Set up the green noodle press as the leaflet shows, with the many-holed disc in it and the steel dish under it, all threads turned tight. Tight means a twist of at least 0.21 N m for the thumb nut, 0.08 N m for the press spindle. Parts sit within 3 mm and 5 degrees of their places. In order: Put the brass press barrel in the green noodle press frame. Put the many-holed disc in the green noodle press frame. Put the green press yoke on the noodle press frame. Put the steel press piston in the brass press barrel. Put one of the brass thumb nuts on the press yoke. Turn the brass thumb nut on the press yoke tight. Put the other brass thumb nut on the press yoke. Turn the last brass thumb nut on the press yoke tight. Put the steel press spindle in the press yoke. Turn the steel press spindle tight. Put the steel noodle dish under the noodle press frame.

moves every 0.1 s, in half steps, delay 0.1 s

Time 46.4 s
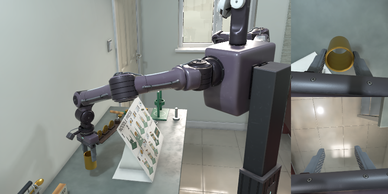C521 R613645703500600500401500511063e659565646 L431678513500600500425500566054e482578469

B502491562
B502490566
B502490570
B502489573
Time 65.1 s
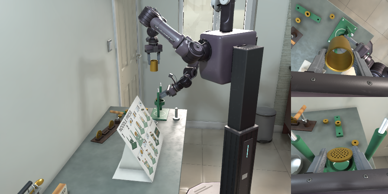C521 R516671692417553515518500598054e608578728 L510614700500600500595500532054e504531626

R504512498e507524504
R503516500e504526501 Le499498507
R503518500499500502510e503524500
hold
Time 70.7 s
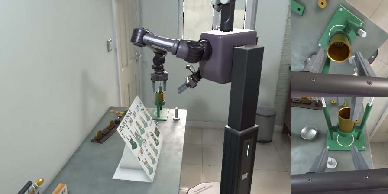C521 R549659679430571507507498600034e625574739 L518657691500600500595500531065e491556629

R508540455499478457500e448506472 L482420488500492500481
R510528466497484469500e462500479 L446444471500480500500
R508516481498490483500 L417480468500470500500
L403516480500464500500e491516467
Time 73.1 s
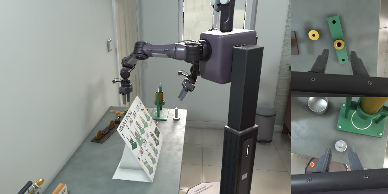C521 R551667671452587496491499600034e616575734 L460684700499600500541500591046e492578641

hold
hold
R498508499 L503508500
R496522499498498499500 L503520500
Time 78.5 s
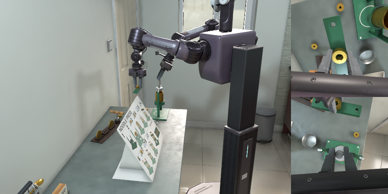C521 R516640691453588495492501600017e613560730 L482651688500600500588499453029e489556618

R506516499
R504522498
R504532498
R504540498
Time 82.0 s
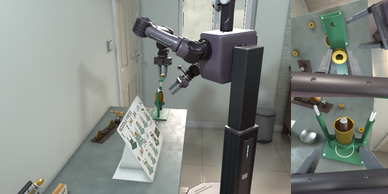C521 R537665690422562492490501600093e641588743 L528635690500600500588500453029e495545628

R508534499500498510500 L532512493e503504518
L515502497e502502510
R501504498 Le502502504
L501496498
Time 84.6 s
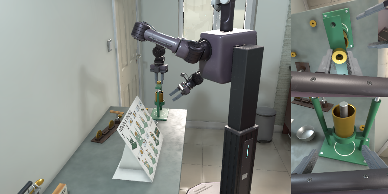C521 R538672690419557491489500599093e642592743 L518647691500600499590500456029e492550627

L503516500
L504522498
L503518497
L503510500
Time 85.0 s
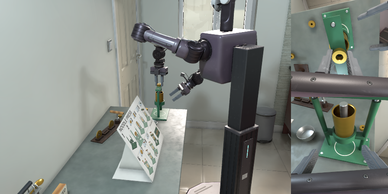C521 R538672690419557491489500599093e642592743 L518652691500600499590500456029e492552629

L503502500
hold
hold
L504502498500500500513
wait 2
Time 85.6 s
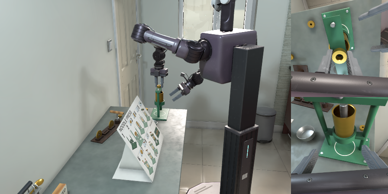C521 R538672690419557491489500599093e642592743 L518653691500600500590500456029e492553629

hold
hold
hold
L501494498
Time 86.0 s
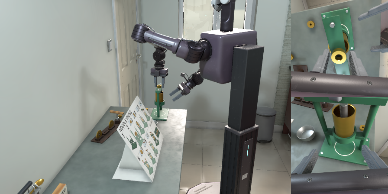C521 R538672690418557491489500599093e642592743 L518653691500600500590500456042e492553629

L501480498
L501454498
L498426499500498500500
L473430496500482500500e504474473
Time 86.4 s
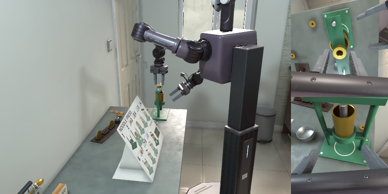C521 R538672690419557491489500599093e642592743 L517643691500600500590500456042e493549626

L428460493500458500500e497492466
L405504499500440500500e491514482
L412544516500428500500
L431572534500422500500
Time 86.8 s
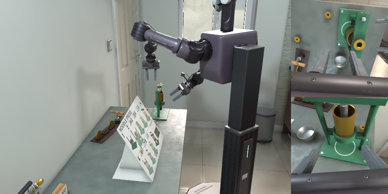C521 R538672689419557491489500599093e642592743 L500643692501600500600499497042e491551622

L451586547499420502500
L465592554499420502500
L470592555502420501500
L472592552503420503500
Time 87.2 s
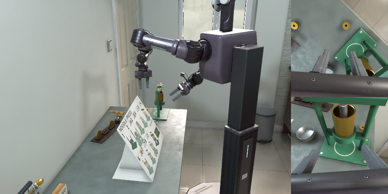C521 R538672690419557491489500599093e642592743 L490663703501600499583500555042e491563635

L472594550502420501500
L493592541502428501500
L528584520502440501500e517558540
L546566504502456501500
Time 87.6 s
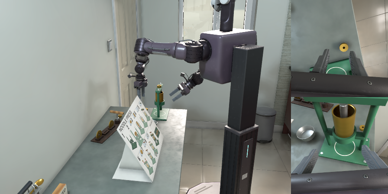C521 R538672690419557491489500599093e642592743 L488683711501600500543500591042e495577646

L539540496502474501500
L527520496502488501500
hold
L504500498500500500500
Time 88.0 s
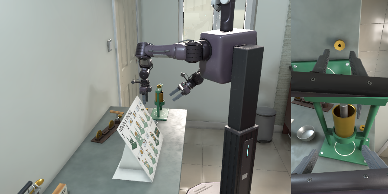C521 R538672689418557491489500599093e642592743 L493689711500600500531500595042e495581646

hold
hold
L503512500500496500500
L501528498500492500500
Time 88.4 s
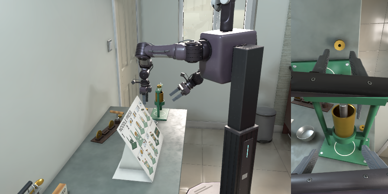C521 R538672690419557491489500599093e642592743 L493690711500600500529500596042e495582647

L501548498500488500500
L501560498500488500500
L503552500500492500500
L501534498
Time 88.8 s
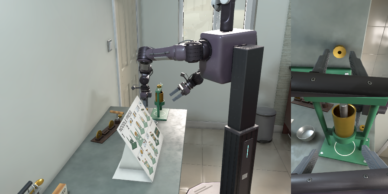C521 R538672690419557491489500599093e642592743 L493702711501600500522500598042e498589650

L503514500
L503502497
hold
hold
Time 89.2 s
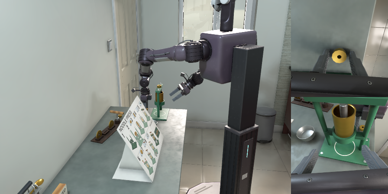C521 R538672690418557491489500599093e642592743 L493704711501600500522500598042e499591650

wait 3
L501498498
hold
L501498498
hold
hold
L501498498500500500460
L501498498500500500460
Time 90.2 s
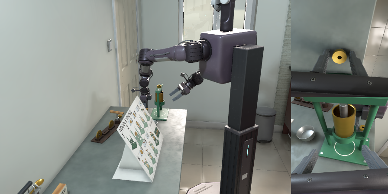C521 R538672690419557491489500599093e642592743 L493704711501600500522500598042e499591650

L504498498500500500460
hold
hold
L501498498500500500466
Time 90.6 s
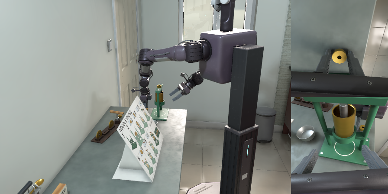C521 R538672690419557491489500599093e642592743 L493704711501600500522500598027e499591650

hold
hold
L503490497
L503478497
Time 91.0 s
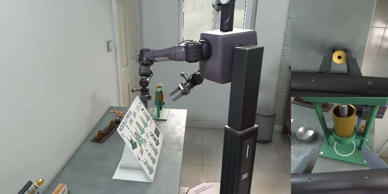C521 R538672690419557491489500599093e642592743 L493703711501600500522500598027e498590650

L500456497
L498430496499496502500
L483416486499482502500
L460414467500460500500e473456460
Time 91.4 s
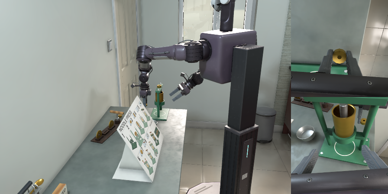C521 R538672690418557491489500599093e642592743 L491690710500600500516500599027e495583645

L454418455500442500500
L468424450500430500500
L491428451500426500500
Re500500500 L513430456500426500500e485474452
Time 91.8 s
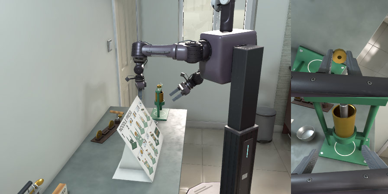C521 R538672689419557491489500599093e642592743 L484673700500600501466499594027e488576631

L527430460500424500500e492462460
L532430461498424499500e497448466
L532430459498424499500e501446470
L532430459498424499500e502450466
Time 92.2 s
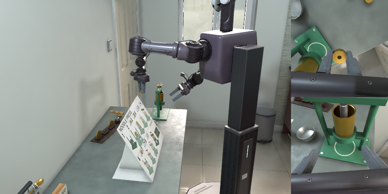C521 R538672690418557491489500599093e642592743 L489658691500600501420499560027e487566620

L532430459498424499500e505452465
L530430460500422500500e506458464
L540436461500422500500e506468464
L555446462498424499500e509468474
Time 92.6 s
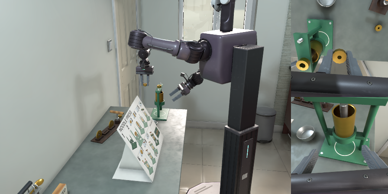C521 R538672689419557491489500599093e642592743 L496643682500600501400500506027e488557611

L569462466498428499500e508474484
L581480474500436500500e505484497
L575492481500450500500e505482507
L553496489500468497500e505482509
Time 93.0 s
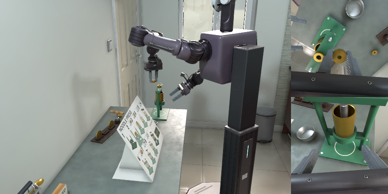C521 R538672690418557491489500599093e642592743 L512638676499600500408499460027e490552608

L528498494500482497500
L511500496
hold
hold
